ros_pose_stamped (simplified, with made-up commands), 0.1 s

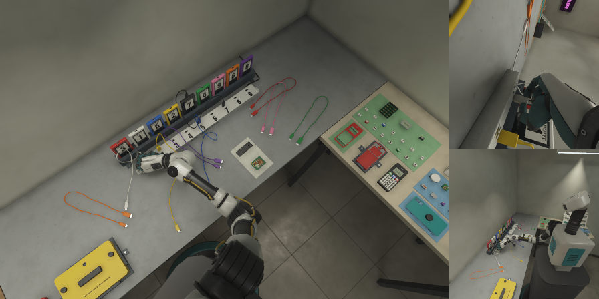R 567 -308 57, 88 -17 -44, 23 97 7, 5, tips 17 32 107, 18 60 108, 7 45 63, -10 42 56, -22 41 51. Base. Camera 49 -180 1143, 22 -31 -93, -81 -59 1
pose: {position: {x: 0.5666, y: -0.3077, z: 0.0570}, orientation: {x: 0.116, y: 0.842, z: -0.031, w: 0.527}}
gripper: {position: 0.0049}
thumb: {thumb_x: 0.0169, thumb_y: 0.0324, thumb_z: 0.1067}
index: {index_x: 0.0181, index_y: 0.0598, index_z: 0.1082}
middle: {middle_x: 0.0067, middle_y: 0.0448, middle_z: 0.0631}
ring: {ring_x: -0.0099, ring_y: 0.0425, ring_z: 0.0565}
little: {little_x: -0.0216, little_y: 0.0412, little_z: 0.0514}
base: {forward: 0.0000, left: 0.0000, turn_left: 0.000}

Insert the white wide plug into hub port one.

pose: {position: {x: 0.5654, y: -0.3090, z: 0.0470}, orientation: {x: 0.130, y: 0.838, z: -0.007, w: 0.530}}
gripper: {position: 0.0000}
thumb: {thumb_x: 0.0214, thumb_y: 0.0581, thumb_z: 0.0897}
index: {index_x: 0.0241, index_y: 0.0346, index_z: 0.0892}
middle: {middle_x: 0.0066, middle_y: 0.0448, middle_z: 0.0625}
ring: {ring_x: -0.0100, ring_y: 0.0427, ring_z: 0.0564}
little: {little_x: -0.0209, little_y: 0.0404, little_z: 0.0521}
